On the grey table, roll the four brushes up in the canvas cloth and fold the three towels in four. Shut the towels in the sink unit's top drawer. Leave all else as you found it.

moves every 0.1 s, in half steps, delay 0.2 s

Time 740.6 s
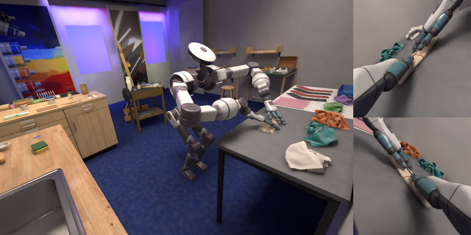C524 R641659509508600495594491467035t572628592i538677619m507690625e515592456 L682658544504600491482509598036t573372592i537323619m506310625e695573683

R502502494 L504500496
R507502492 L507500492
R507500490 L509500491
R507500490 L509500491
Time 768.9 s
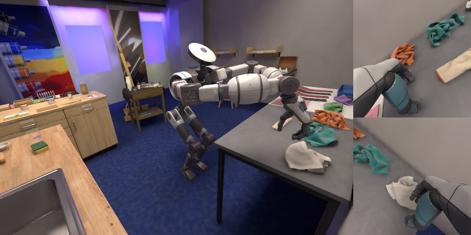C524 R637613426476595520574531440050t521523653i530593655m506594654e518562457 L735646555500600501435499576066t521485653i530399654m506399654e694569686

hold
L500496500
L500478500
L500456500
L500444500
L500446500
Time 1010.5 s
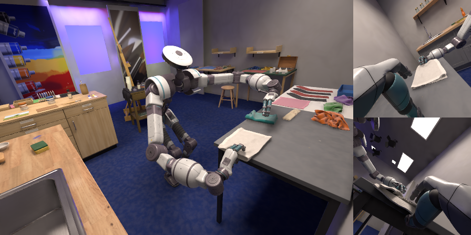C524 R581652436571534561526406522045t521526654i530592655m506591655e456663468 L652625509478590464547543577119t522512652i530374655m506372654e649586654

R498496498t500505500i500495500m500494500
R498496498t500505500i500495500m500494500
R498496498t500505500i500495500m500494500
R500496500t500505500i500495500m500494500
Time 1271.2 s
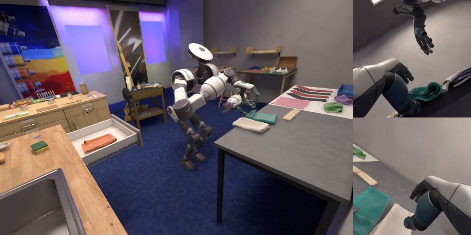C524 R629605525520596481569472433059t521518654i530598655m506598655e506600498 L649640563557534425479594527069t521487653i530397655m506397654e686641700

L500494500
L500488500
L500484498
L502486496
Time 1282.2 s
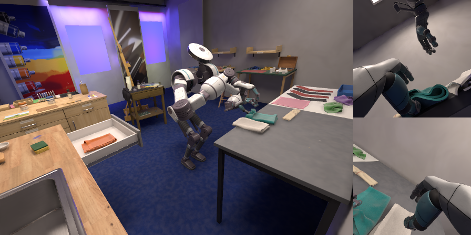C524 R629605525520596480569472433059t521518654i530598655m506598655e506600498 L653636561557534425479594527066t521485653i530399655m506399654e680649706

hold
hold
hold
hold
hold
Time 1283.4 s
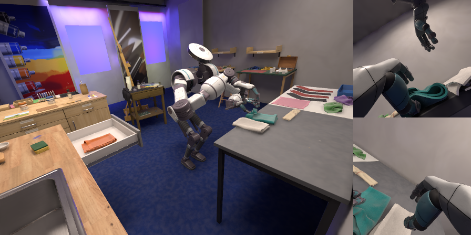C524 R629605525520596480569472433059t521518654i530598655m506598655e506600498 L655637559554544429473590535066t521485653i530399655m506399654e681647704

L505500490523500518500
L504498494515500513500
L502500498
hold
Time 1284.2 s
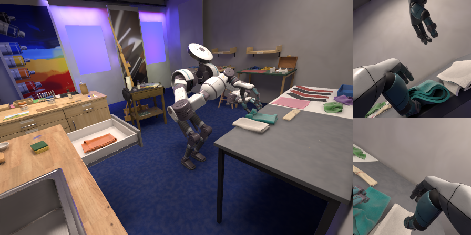C524 R629605525520596480569472433059t521518654i530598655m506598655e506601498 L656638557546565440460576552065t521485653i530399655m506399654e686642698

L504506494523500518500t500496500i500505500m500505500e516474473
L500506498515500513500t500496500i500505500m500505500
L498502502t500496500i500505500m500505500
L498502504t500496500i500505500m500505500
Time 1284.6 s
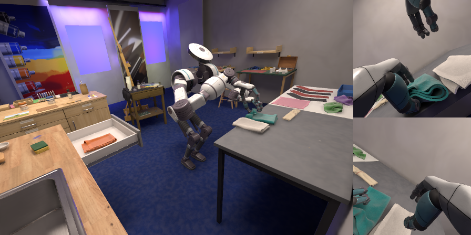C524 R629605525520596480569472433059t521518654i530598655m506598655e506600498 L656640556538579451452562562053t521479653i530406655m506406654e688638693

L498504506t500496500i500505500m500505500
L498504504t500496500i500505500m500505500
L498504504t500496500i500505500m500505500
L498504504t500495500i500505500m500505500
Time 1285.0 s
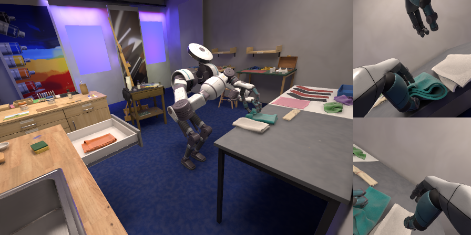C524 R629605525520596481569472433059t521518654i530598655m506598655e506600498 L656641557537579451452561562042t522475653i530413655m506413654e688638694

L496504504t500495500i500505500m500505500
L496504504t500495500i500505500m500505500
L496504504t500495500i500505500m500505500
L498504504t500495500i500506500m500505500
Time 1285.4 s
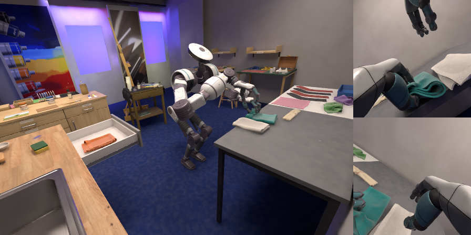C524 R629605525520596481569472433059t521518654i530598655m506598655e506600498 L655641558537579451452561562030t522469653i530419655m506419654e688638694

L498504504t500495500i500506500m500505500
L498504504t500494500i500506500m500505500
L498504504t500494500i500506500m500505500
L498504504t500494500i500506500m500505500
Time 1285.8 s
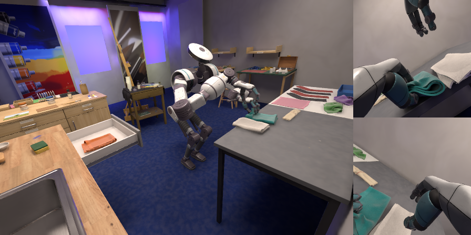C524 R629605525520596481569472433059t521518654i530598655m506598655e506600498 L655642559537579451452561562019t522464654i530425655m506425654e688639695

L496504504t500493500i500507500m500505500
L496504504t500492499i500508499m500505500
L498504504t500496499i500509499m500506500
Li500504498m500507499
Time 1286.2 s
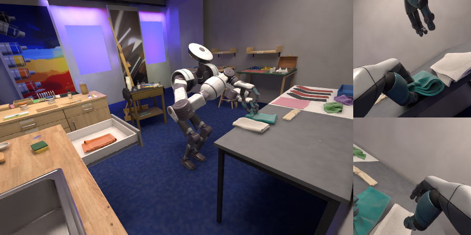C524 R629605525520596481569472433059t521518654i530598655m506598655e506600498 L654643560537579451452561562011t522461655i530430656m506430655e687639696

L498502502m500507499
Lt500488497i500507498m500503498
L500502500t501477493i499516495m501506496
Lt503467488i499522491m501509494
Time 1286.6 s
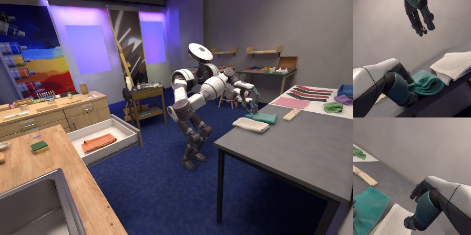C524 R629605525520596481569472433059t521518654i530598655m506598655e506600498 L654643560537579451452561562009t522463655i530432656m505434656e687640696

Lt504464487i498523490m501511494
Lt503465487
Li493519491
Li494521491
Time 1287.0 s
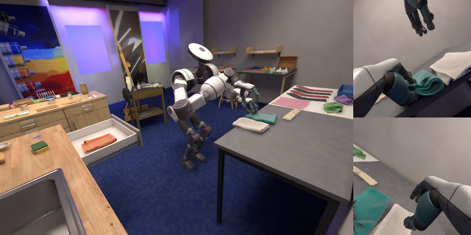C524 R629605525520596481569472433059t521518654i530598655m506598655e506600498 L654644560537579451452561562005t523460654i534436655m506435655e687640696

Li493520491
hold
Li494521491
R498504498498500498500 L500498500t503465487
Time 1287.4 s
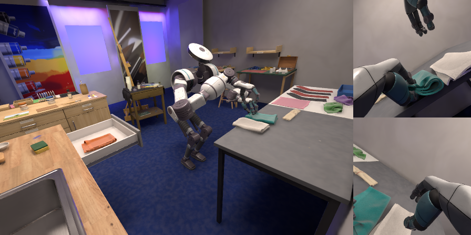C524 R629605525520596481569472433059t521518654i530598655m506598655e506600498 L654644560537579451452561562004t522460654i534436655m506435655e687640696

R495516490491496489500t500496500i500503500m500503500 L502492498502502500500i496522490
R489528481481494481500 L504484496m501511495
R484534477478494474500 L504480496504502502500
R484534477478492472500 L504480496504502502500i499523490
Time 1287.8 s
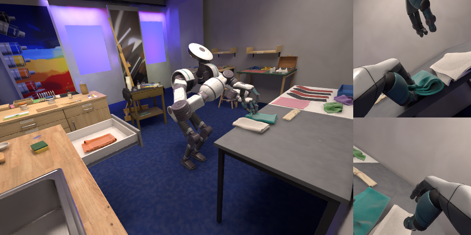C524 R629607522527593475568463437064t521516654i530600655m506600655e499604499 L654642560537579451452561563004t521460654i530435655m506435654e688639696

R486534477478492474500e414532520 L504480496504502502500e512480495
R485536479478494474500e420530522 L504480496502502502500e513480493
R483536489478496472500 L506480496502502502500t504465487
R482538499476498472500 L506480494504502502500
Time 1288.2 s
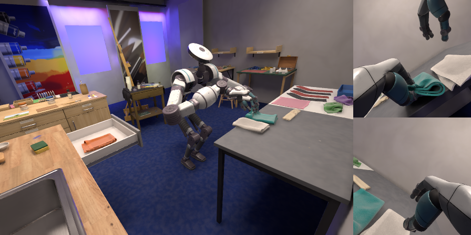C524 R627614517544581462562442448066t521515654i530601655m506601655e483611503 L655638559535581453452559565004t521460654i529435656m506435655e690635695

R482538503476500470500 L511470491506504502500
R482540501476500470500 L513464489506504504500
R482540499476500470500e454546533 L515460487508504505500
R482538503476500472500 L515460487508504505500
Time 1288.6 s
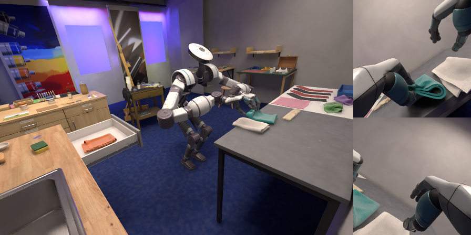C524 R624620516558566452551425458066t521515654i530601655m506601655e474619507 L656633558532583454453556568004t521460654i529435656m506435655e691632693

R479530517480500474500 L515460485508502505500
R474520528482500477500 L515462487508502507500e515466483
R471516534484500477500 L515460487506504504500
R469516534483500479500 L515460485506504504500
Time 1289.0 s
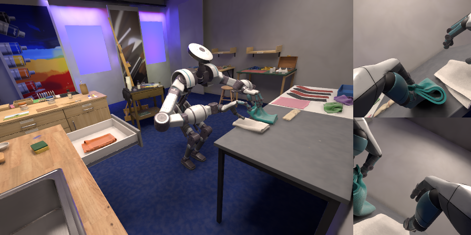C524 R619626519570543443533410473066t521515654i530601655m506601655e464630515 L660625555528587459452550572004t521460654i529435656m506436654e695625688

R471516534483500479500e482528523 L519460481508504505500
R472516532483500479500e487524519 L522458478510502507500
R475514534487502485500 L522456478512502507500
R477510538493502491500 L522456480512502507500
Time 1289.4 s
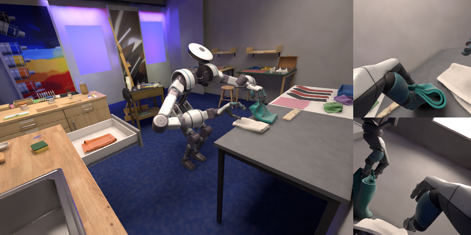C524 R614628526575527439521404483066t521515654i530601655m506601655e460634519 L663617552524589462453545576004t521460654i529435656m506436654e696620686

R479506541494502494500 L524454480510502507500e510462473
R477508540494502494500 L524456480510502507500
R477508538494502494500 L524456478510502507500
R479512537496502494500 L524458476510502507500
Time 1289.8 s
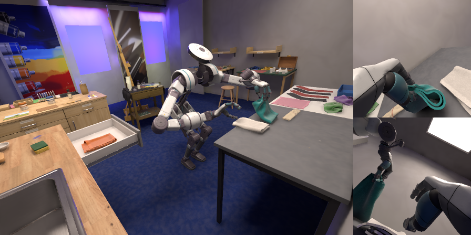C524 R608629535575517437513401489066t521515654i530601655m506601655e458640524 L668607547519593469451536580004t521460654i529435655m506436654e699611677

R488522527500502498500e501516510 L524456476510502505500
R495534520504502502500 L526454478510502505500
R499538514504502504500 L526454478508500505500
R497540514504504506500 L526456476508500505500
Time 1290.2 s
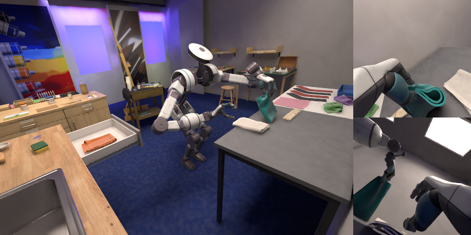C524 R605633540575515435511401490066t521515654i530601655m506601655e458643526 L672600543515596475451529582004t521460654i529435655m506436654e699606672

R497538512504504506500 L526456476508500505500
R499538510506504504500 L526454478508500505500e500462470
R506532504508502507500 L521462489e501466482
R510526499507502509500 L516468501504500500500
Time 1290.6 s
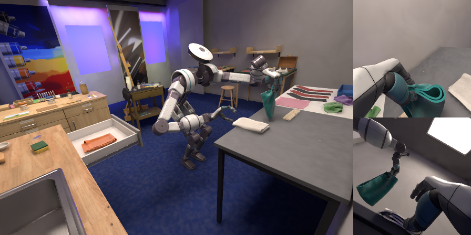C524 R605642543572520434515402486066t521515654i530601655m506601655e458648530 L678589538510598482450521584004t521460654i529435655m506436654e699598663

R514522495509502511500 L511472509
R514522495509500511500e512502497 L512472507502500502500
R514522495509500511500e512500495 L512472507502500502500
R512520495507502509500 L512474505504500502500
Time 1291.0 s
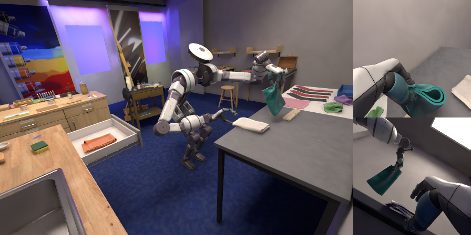C524 R607647543570528434520404481066t521515654i530601655m506601655e460650530 L681584538510598483450519585004t521460654i529435655m506436654e700594662

R508512499 L506484504
R502504500502500502500 L502494502
hold
hold
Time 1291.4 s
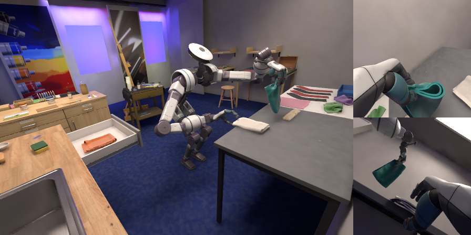C524 R609651542568534435525406477066t521515654i530601655m506601655e462651530 L682580540509599485450517585004t521460654i529435655m506436654e700591662

hold
hold
hold
R511500481500504500500
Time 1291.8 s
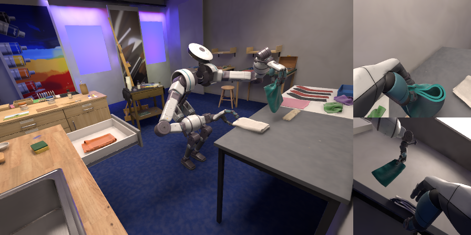C524 R609651542568534435525406477066t521515654i530601655m506601655e462651530 L682580540509598485450517585004t521460654i529435655m506436654e700591662

R525498466500508500500
R531494460
R529490466e521494485
R518482475
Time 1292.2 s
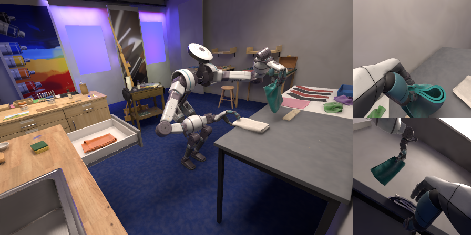C524 R612651538566534433524406476066t521515654i530601655m506601655e464652529 L682580540509598485450517585004t521460654i529435655m506436654e700591662

R511476485
R505472492
R502472496
R500474500
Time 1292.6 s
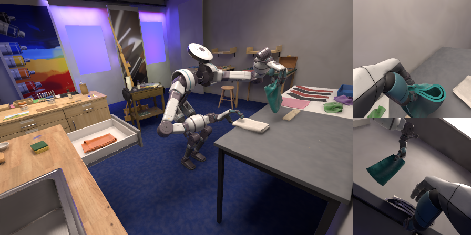C524 R616646533566534433524406476066t521515654i530601655m506601655e468650527 L682580540509598485450517585004t521460654i529435655m506436654e700591662

R500476500
R500478500
R500484500e505492492
R500492500
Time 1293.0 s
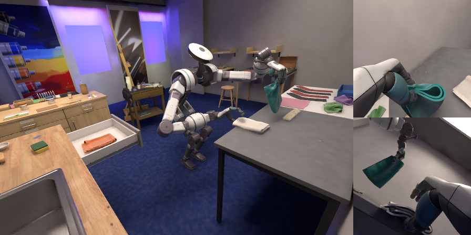C524 R616641533566534433524406476066t521515654i530601655m506601655e468649526 L682580540509598485450517585004t521460654i529435655m506436654e700591662

hold
hold
hold
hold
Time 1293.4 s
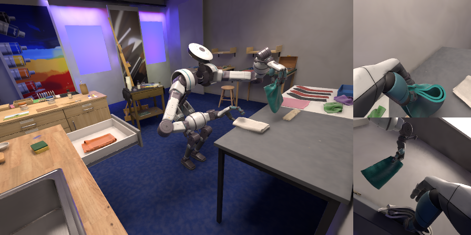C524 R616640532566534433524406476066t521515654i530601655m506601655e468648525 L682580540509598485450517585004t521460654i529435655m506436654e700591662

hold
hold
hold
hold
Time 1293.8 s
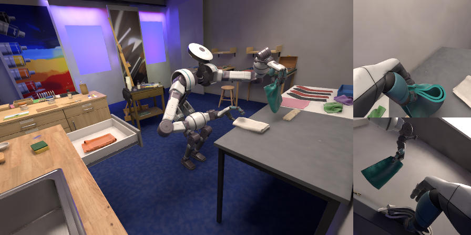C524 R616640532566534433524406476066t521515654i530601655m506601655e468648525 L682580540509598485450517585004t521460654i529435655m506436654e700591662

hold
hold
hold
hold
hold
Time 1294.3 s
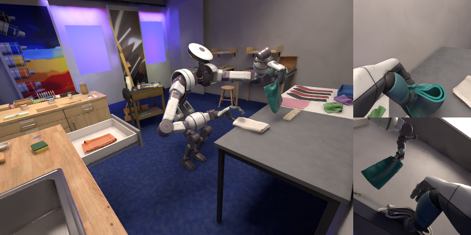C524 R616640532566534433524406476066t521515654i530601655m506601655e468648525 L682580540509598485450517585004t521460654i529435655m506436654e700591662

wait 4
R500494500
R502488498
R504486496
R504488494
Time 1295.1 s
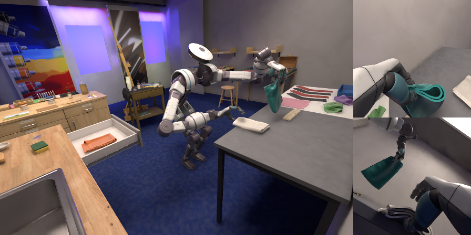C524 R616640532566534433524406476066t521515654i530601655m506601655e468648525 L682580540509598485450517585004t521460654i529435655m506436654e700591662

R507492492
R509496491
R511498489
R511500487
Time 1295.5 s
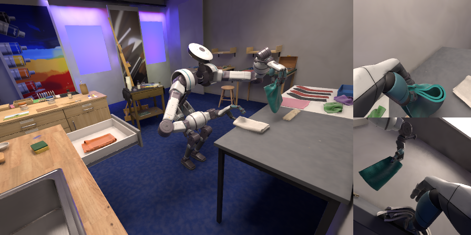C524 R617637531566534433524406476066t521515654i530601655m506601655e470648524 L682580540509598485450517585004t521460654i529435655m506436654e700591662

R509502489
R509504491
R504502494
R502500496
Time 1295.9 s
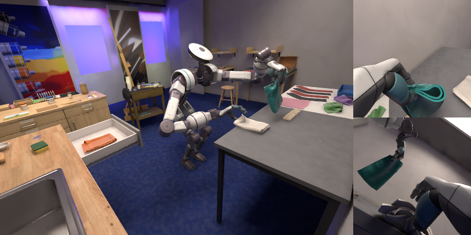C524 R619637529566534433524406476066t521515654i530601655m506601655e470648524 L682580540509598485450517585004t521460654i529435655m506436654e700591662

hold
Rt500500499
hold
hold
